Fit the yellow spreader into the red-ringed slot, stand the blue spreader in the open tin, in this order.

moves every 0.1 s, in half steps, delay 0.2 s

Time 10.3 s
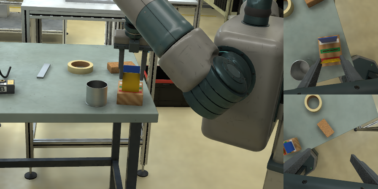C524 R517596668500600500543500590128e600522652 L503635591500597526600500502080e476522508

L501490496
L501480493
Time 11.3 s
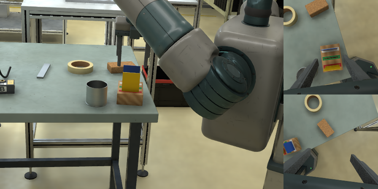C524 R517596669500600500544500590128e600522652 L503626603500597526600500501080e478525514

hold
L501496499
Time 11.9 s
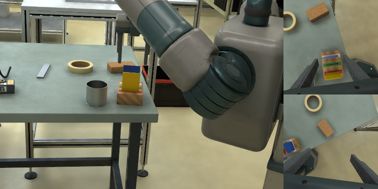C524 R517596668500600500543500590128e600522652 L503626607500597526600500501080e479526515

L500516500
L500532506500502500500
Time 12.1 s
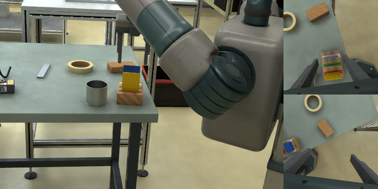C524 R517596668500600500544500590128e600522652 L503626607500597526600500501080e479526515

L500540508
L502540510
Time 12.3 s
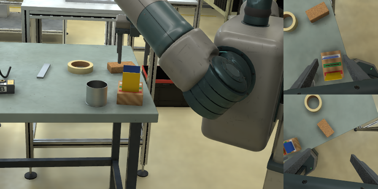C524 R517596668500600500544500590128e600522652 L503629607500597526600500501080e479527517

L502530507
L501516501
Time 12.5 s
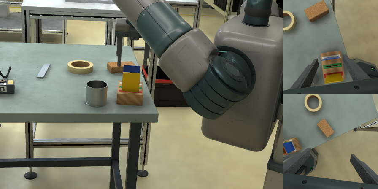C524 R517596668500600500543500590128e600522652 L503632608500597526600500500080e478530519

hold
hold
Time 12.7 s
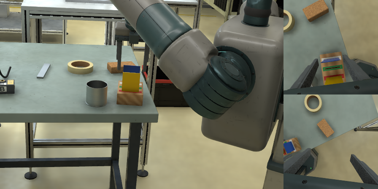C524 R517596669500600500544500590128e600522652 L503634609500597526600500500080e478531520

hold
L500498497500500500460
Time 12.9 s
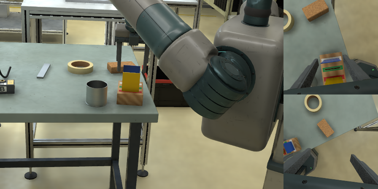C524 R517596668500600500544500590128e600522652 L503635609500597526600500500080e478531520

L500498497500500500460
L500498497500500500460
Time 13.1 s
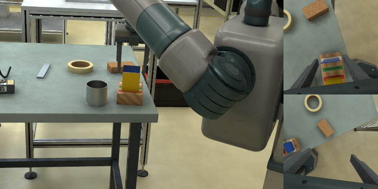C524 R517596668500600500543500590128e600522652 L503635609500597526600500500080e478531520

L501498499500500500490
L501496499500500500490
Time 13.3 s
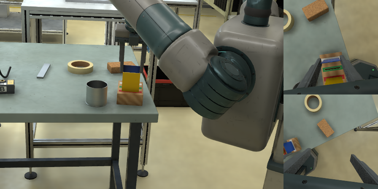C524 R517596668500600500543500590128e600522652 L503635609500597526600500500059e478531520

L503486497500500500490
L501470496
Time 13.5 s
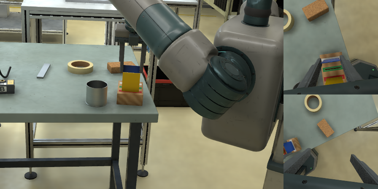C524 R517596668500600500544500590128e600522652 L503635609500597526600500500059e478531520

L500448497
L500432497
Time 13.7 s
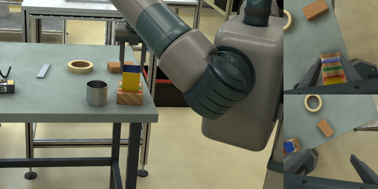C524 R517596668500600500543500590128e600522652 L503633609500597526600500500059e478530519

L501434499
L500448497
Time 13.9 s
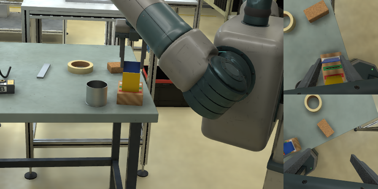C524 R517596668500600500544500590128e600522652 L503628609500597526600500500059e479528517

L503470497
hold
